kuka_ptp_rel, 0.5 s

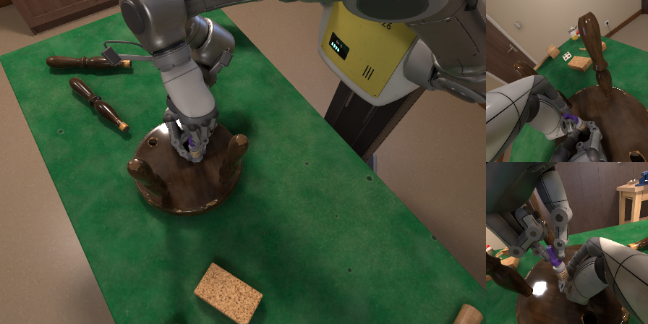R joints 68 56 -58 123 -138 57 -61, 574 2 43, 14 76 -63, 99 -17 1, 3, tips 17 40 132, 18 69 135, 7 48 68, -11 46 60. L joints 133 21 -114 91 130 -93 164, 577 7 110, 0 0 -100, 4 -100 0, 1, tips 17 -38 134, 17 -62 135, 7 -48 68, -11 -47 60. Torso joints 578. Camera 698 327 640, -29 -37 -88, -83 56 4

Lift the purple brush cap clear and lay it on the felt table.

R: PTP_REL {A1 -0.03, A2 0.02, A3 -0.01, A4 -0.02, A5 0.00, A6 -0.08, A7 -0.02}
R: GRIP(0.0)
L: PTP_REL {A1 0.14, A2 0.08, A3 0.08, A4 -0.02, A5 0.10, A6 -0.19, A7 -0.05}
L: GRIP(0.0)
